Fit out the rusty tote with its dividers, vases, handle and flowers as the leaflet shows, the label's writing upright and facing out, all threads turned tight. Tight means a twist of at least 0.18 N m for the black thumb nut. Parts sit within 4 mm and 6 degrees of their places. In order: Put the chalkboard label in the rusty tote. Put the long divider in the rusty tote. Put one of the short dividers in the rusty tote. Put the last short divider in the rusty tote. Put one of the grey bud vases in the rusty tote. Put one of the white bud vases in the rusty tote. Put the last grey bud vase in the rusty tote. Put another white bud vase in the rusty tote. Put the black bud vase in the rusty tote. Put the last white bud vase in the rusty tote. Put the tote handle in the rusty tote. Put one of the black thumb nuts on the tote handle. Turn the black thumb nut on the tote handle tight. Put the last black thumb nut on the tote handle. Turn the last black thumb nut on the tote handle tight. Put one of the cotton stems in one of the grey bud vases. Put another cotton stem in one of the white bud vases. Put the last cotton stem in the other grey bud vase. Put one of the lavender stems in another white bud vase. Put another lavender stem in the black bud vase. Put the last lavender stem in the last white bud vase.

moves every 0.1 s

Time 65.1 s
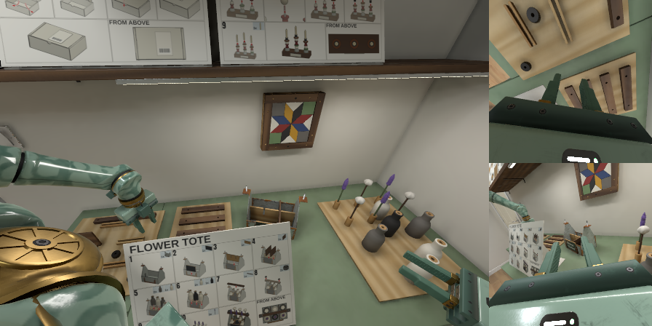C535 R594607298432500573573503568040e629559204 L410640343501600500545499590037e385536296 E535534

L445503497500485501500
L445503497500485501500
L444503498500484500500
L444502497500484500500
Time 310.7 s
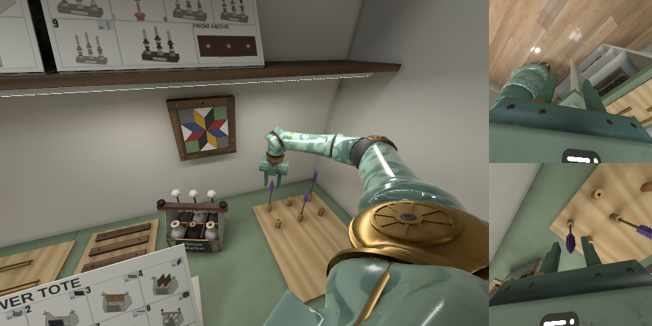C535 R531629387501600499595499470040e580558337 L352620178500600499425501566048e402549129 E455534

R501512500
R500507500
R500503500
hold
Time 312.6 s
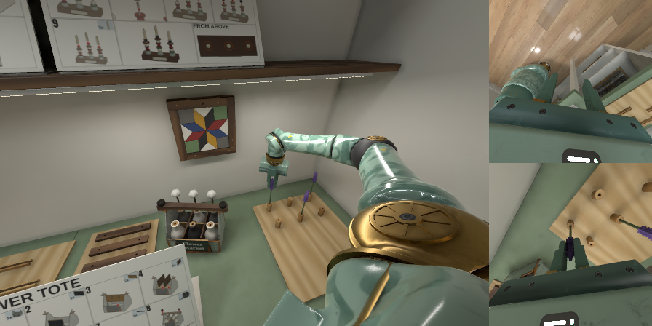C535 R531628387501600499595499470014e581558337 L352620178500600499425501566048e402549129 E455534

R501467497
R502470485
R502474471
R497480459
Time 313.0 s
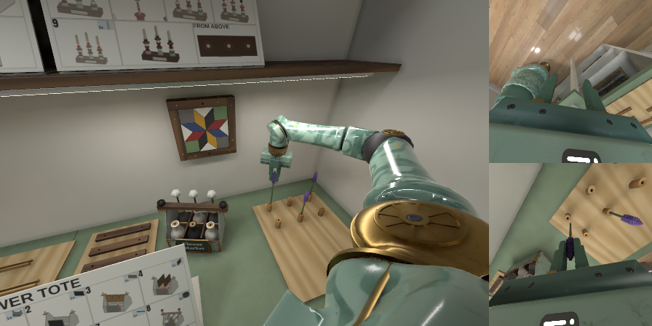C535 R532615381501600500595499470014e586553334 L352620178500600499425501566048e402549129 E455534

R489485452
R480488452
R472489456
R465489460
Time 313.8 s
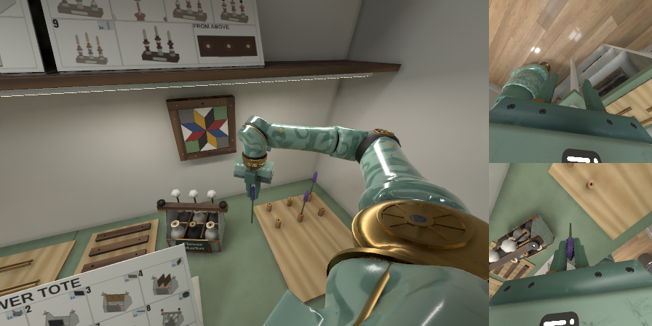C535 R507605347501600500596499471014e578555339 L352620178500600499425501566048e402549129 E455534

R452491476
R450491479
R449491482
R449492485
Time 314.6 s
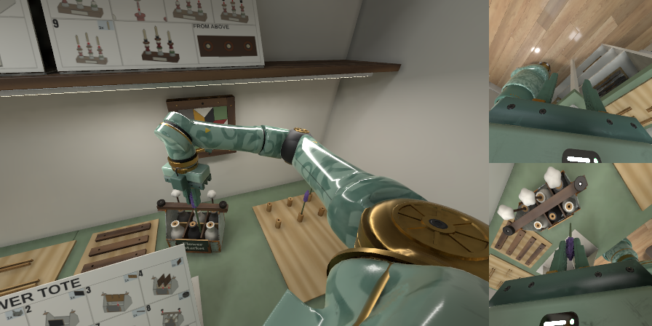C535 R463598334501600500596499471014e533556345 L352620178500600499425501566048e402549129 E455534

R449495511e454494490
R455496520e460495488
R463497526
R475498524
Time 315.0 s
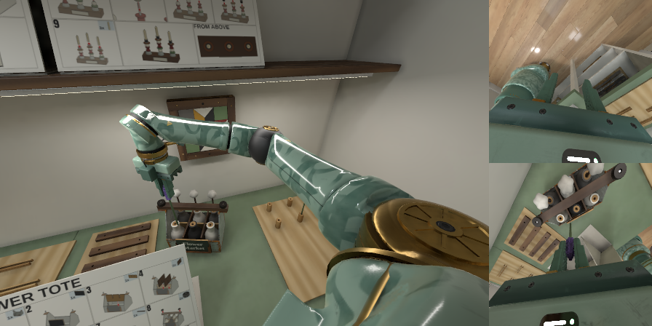C535 R443596342501600499596499471014e514553340 L352620178500600499425501566048e402549129 E455534

R486499517
R493500511501499501500
R497500507
hold
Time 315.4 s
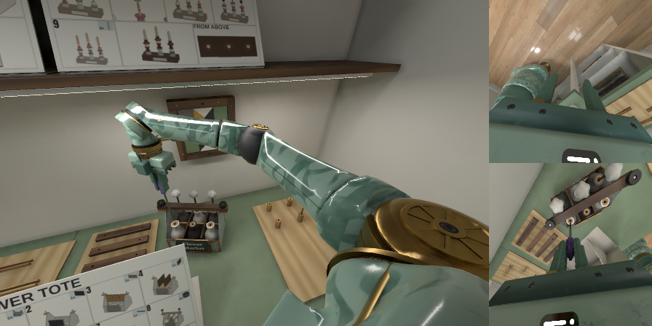C535 R439596347500600500596500471014e509552338 L352620178500600499425501566048e402549129 E455534

hold
hold
hold
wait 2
R501505500
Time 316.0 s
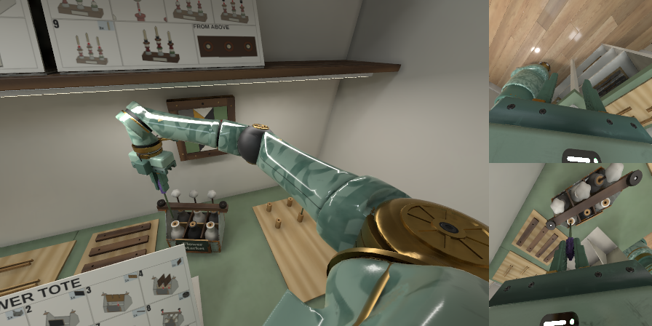C535 R439596347500600500596500471014e510552338 L352620178500600499425501566048e402549129 E455534

R501510499
R501512499
R501512499
R501510500
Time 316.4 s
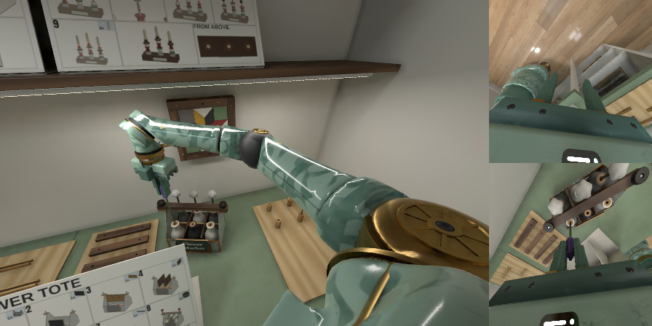C535 R439601347500600500596500471014e510554338 L352620178500600499425501566048e402549129 E455534

R501508500
R501507500
R500507500
R500510500
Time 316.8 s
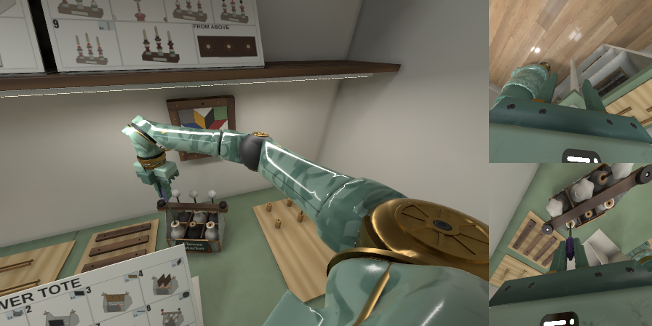C535 R439605347500600500596500471014e510556338 L352620178500600499425501566048e402549129 E455534

R500515500
R501519500
R501520499
R500519499
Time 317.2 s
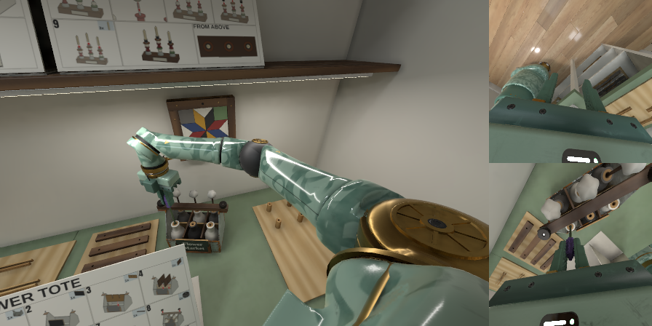C535 R439613347500600500596500471014e511561337 L352620178500600499425501566048e402549129 E455534

R500519500
R500515500
R500509500
R501504499
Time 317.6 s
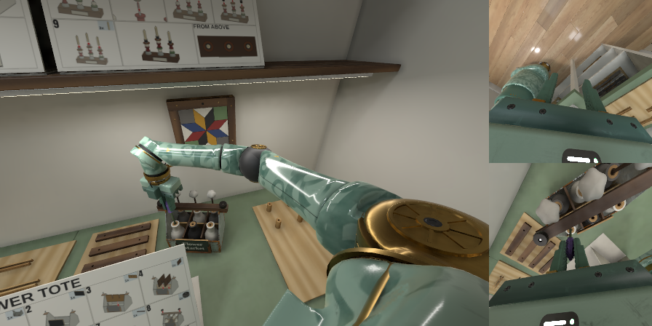C535 R439619347500600500596500471014e510564336 L352620178500600499425501566048e402549129 E455534

R501502499
hold
R500501500
hold
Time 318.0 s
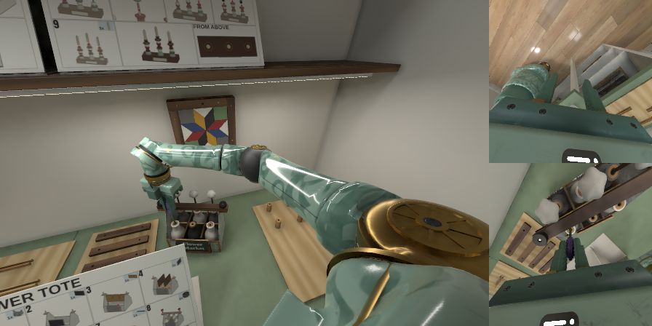C535 R439619347500600500596500471014e510564336 L352620178500600499425501566048e402549129 E455534

hold
R501501500500500500517
hold
hold
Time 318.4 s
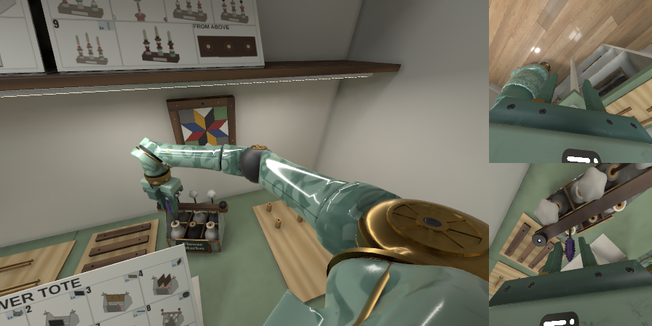C535 R439619347500600500596500471031e510564336 L352620178500600499425501566048e402549129 E455534

hold
R500497499
R500486499
R500474500
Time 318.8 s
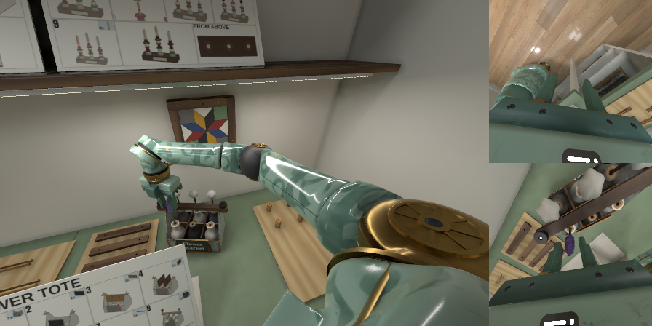C535 R439615347500600500596500471031e510563337 L352620178500600499425501566048e402549129 E455534

R502466501
R507466501
R524474504
R542486509
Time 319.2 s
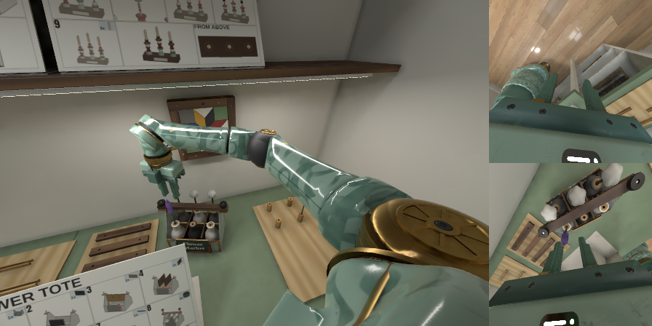C535 R446603348500600501596500471031e515556340 L352620178500600499425501566048e403549129 E455534

R553494511
R555499511
R554501511
R554502511500501500500
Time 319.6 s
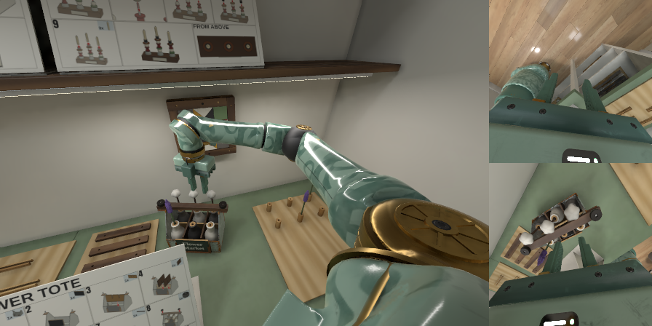C535 R465603352500600501596500471031e537555346 L352620178500600499425501566048e402549129 E455534

R555503511
R556504511499501499507
R556505511499500499500
R555505511500500499500
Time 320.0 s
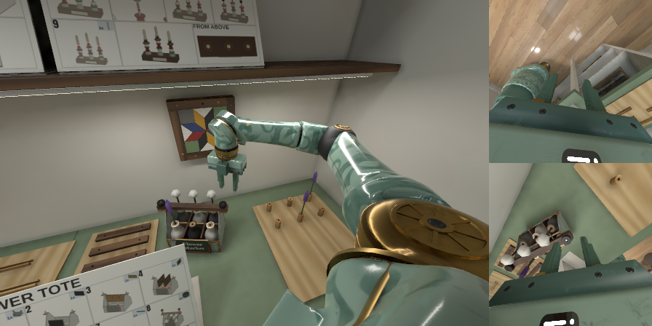C535 R489604357500600500596500470038e560554345 L352620178500600499425501566048e402549129 E455534

R555505511
R555505511
R554506511
R554506511
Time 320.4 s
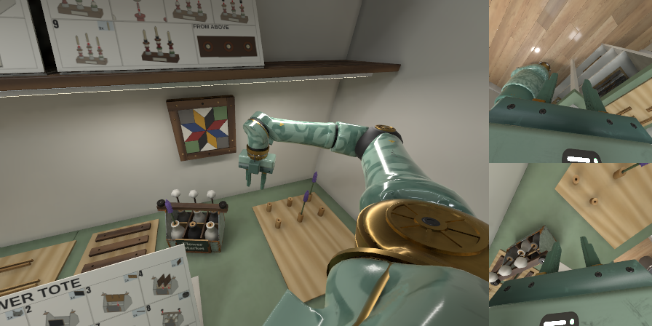C535 R515607362500600500596500471038e580552338 L352620178500600499425501566048e402549129 E455534

R554506511
R554506510
R553507511
R553508511500501499500
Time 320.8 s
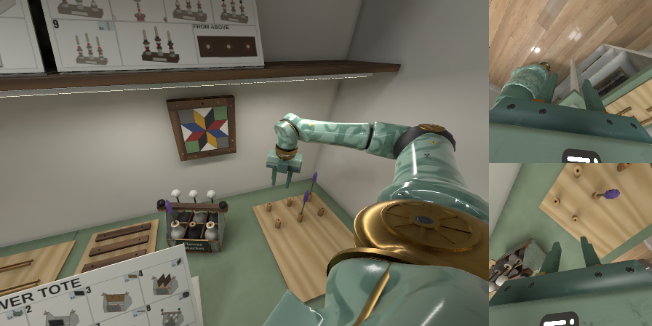C535 R538610367500600500595500470038e596547328 L352620178500600499425501566048e402549129 E455534

R554509511
R553510510
R547511509
R540511508
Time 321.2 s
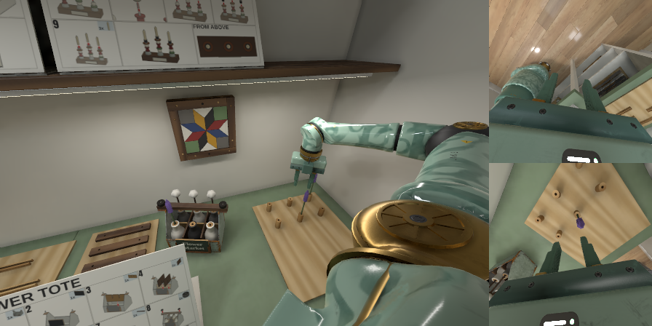C535 R559615371500600499595500470038e604543319 L352620178500600499425501566048e402549129 E455534

R527509506
R515506503
R506504501
R503502500
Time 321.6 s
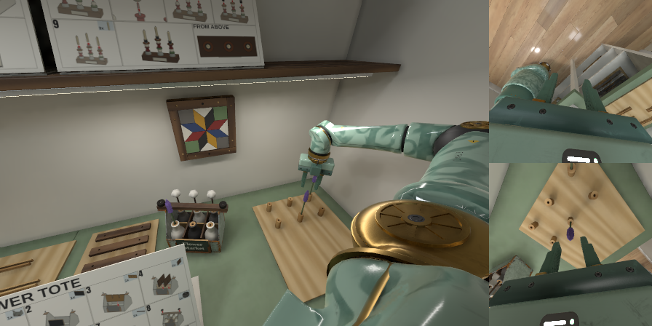C535 R565617373500600499595500470038e606542317 L352620178500600499425501566048e402549129 E455534

R502500500
hold
R500500500
hold
R500500500
hold
R500501500
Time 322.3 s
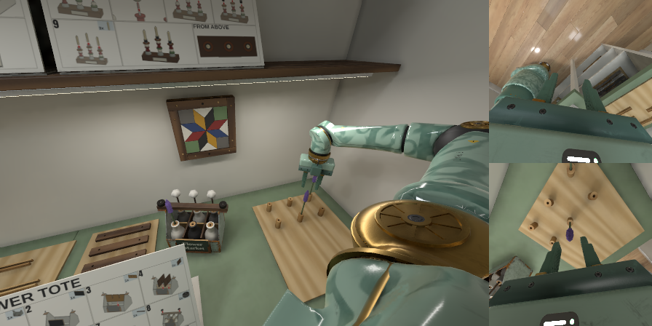C535 R565618373500600500595500470038e606542317 L352620178500600499425501566048e402549129 E455534

R499509499
R498518499
R498522499
R499522499
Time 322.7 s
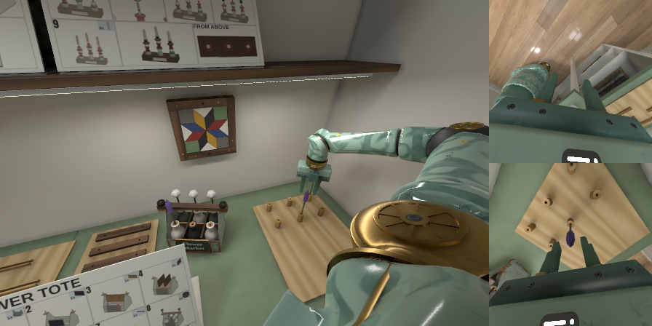C535 R565625372500600499595499470038e605543318 L352620178500600499425501566048e402549129 E455534

R500520500
R501517500
R500512500
R500507500
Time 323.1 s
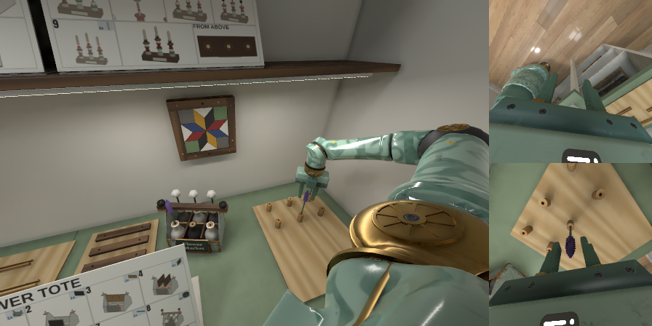C535 R565632372500600499595500470038e603545320 L352620178500600499425501566048e402549129 E455534

R500503500
R500502500
hold
hold
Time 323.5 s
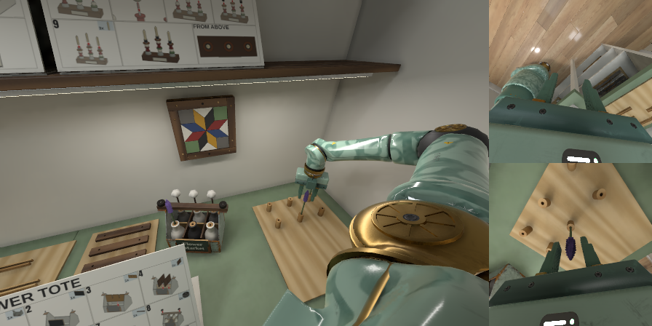C535 R565633372500600500595500470038e603545321 L352620178500600499425501566048e402549129 E455534

R500499500500500500473
hold
hold
R501500500500500500495
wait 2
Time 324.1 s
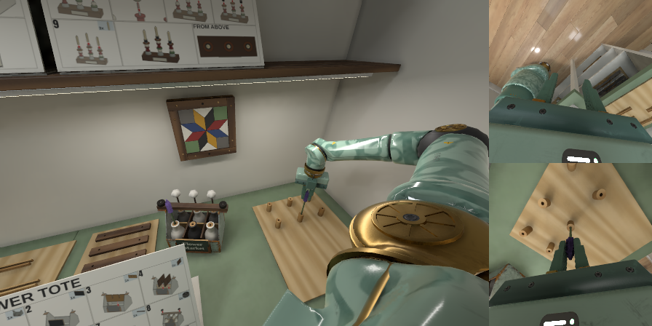C535 R565633372500600499595500470014e603545321 L352620178500600499425501566048e402549129 E455534

hold
R500489499
R500478499
R500470499
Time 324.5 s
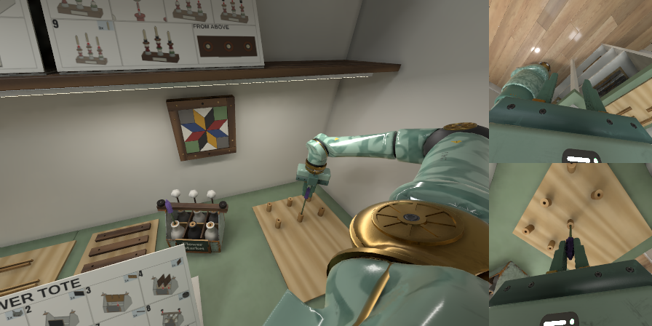C535 R565627372500600500595500470014e604543319 L352620178500600499425501566048e402549129 E455534

R498467499e506498493
R490467494
R479469488
R467476481
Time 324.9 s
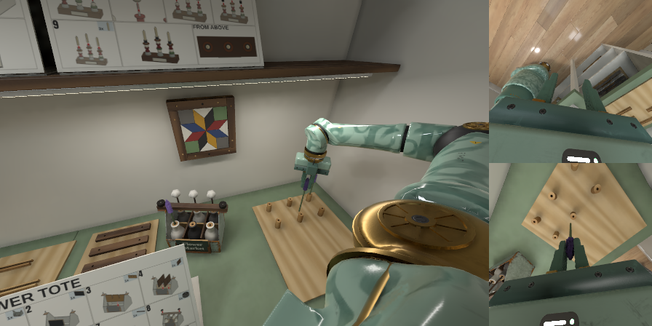C535 R558613369500600500595500469014e606542317 L352620178500600499425501566048e402549129 E455534

R458484477
R454489475
R453490475
R453490476
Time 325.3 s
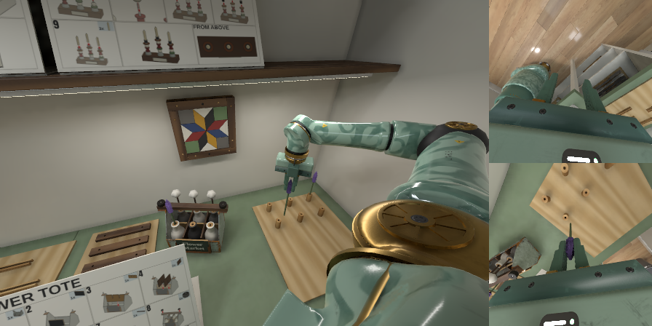C535 R539608358501600500595499470014e602544322 L352620178500600499425501566048e402549129 E455534

R453491476
R452492477
R452492478
R452492479500499501500
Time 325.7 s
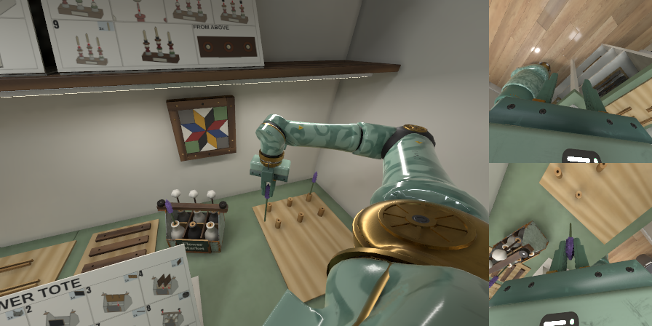C535 R519604349501600500595499470014e591549332 L352620178500600499425501566048e402549129 E455534

R451492479
R451492480
R450492482e453508521
R450493484
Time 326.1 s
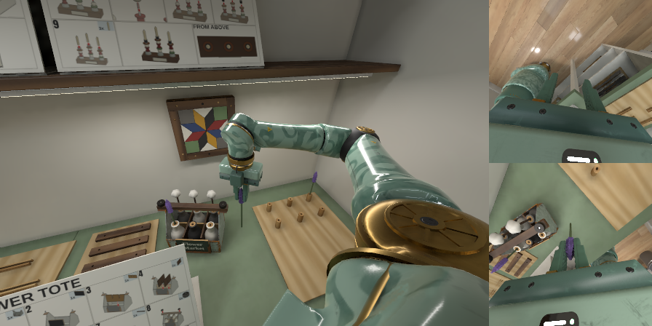C535 R500601341501600500595500470014e572554341 L352620178500600499425501566048e402549129 E455534

R450493486
R449493488
R448493492
R448493498
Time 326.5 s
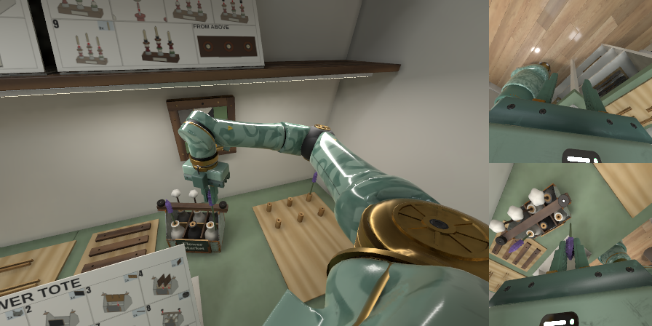C535 R475598336501600500595499470014e548555346 L352620178500600499425501566048e402549129 E455534

R450494505
R457495516500499501500
R465496524
R478498523
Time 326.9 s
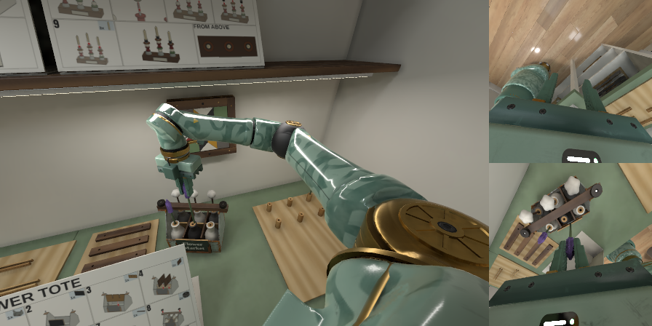C535 R459596342501600500596499471014e530552345 L352620178500600499425501566048e402549129 E455534

R488499516
R495499510
R498499506
hold
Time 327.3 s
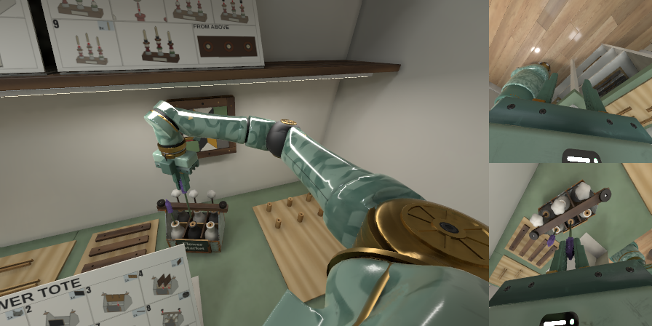C535 R455596347500600500596500471014e527551344 L352620178500600499425501566048e402549129 E455534

hold
hold
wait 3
R500505499
R500511499
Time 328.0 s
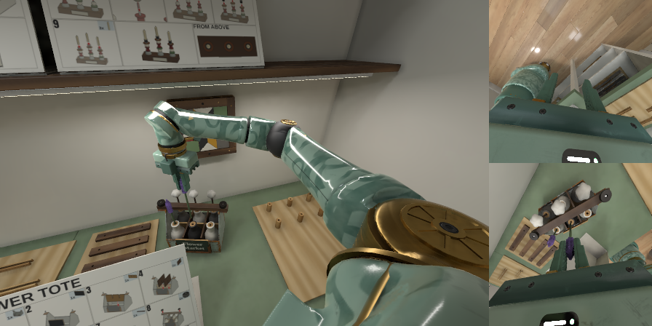C535 R455597347500600500596500471014e527551344 L352620178500600499425501566048e402549129 E455534

R501513499
R501512499
R501510499
R500509499
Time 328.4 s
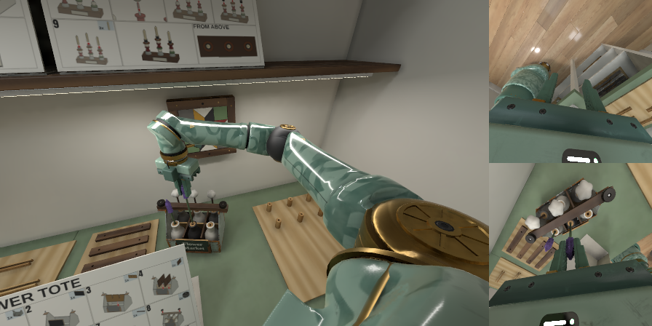C535 R455602346500600500596500471014e527554344 L352620178500600499425501566048e402549129 E455534

R500508499
R500507500
R501510500e501510499
R501515500
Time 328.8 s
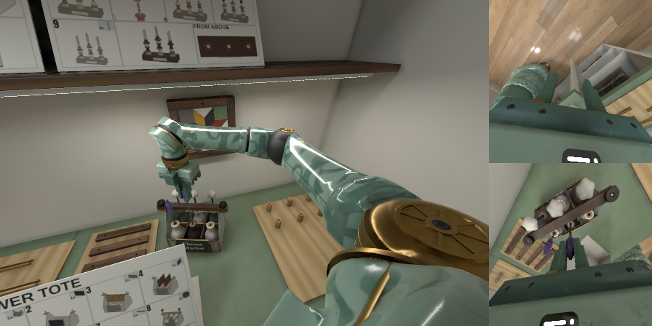C535 R455606346500600500596500471014e527557344 L352620178500600499425501566048e402549129 E455534

R501519499
R500520499
R500520500
R501519500
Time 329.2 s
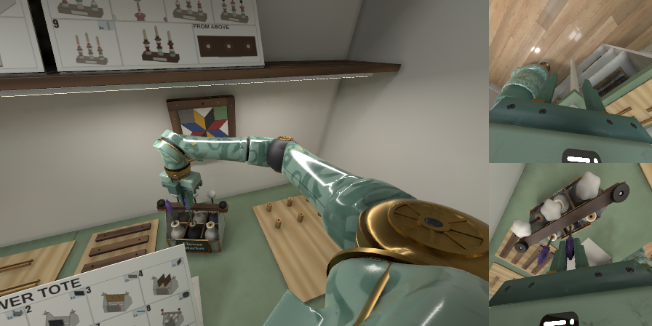C535 R455614346500600500596500471014e527562343 L352620178500600499425501566048e402549129 E455534

R501514500
R501510500
R500505499
R500502500
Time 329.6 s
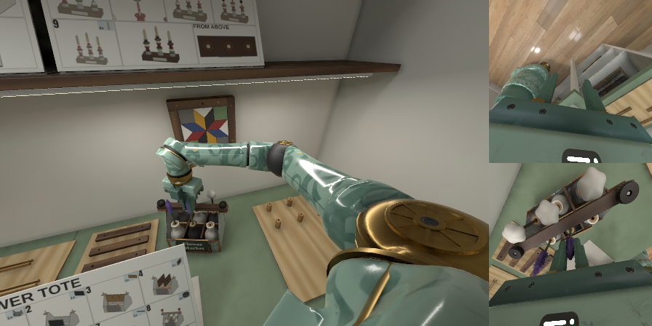C535 R455619346500600501596500471014e528565343 L352620178500600499425501566048e402549129 E455534

R500503500
hold
hold
R500500500
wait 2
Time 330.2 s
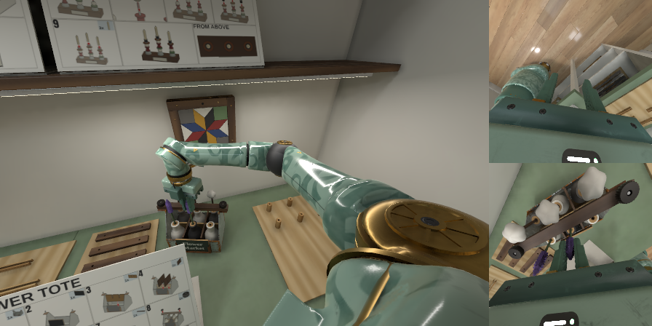C535 R455619346500600500596500471014e527564343 L352620178500600499425501566048e402549129 E455534

hold
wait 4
R500500500500500500517
hold
hold
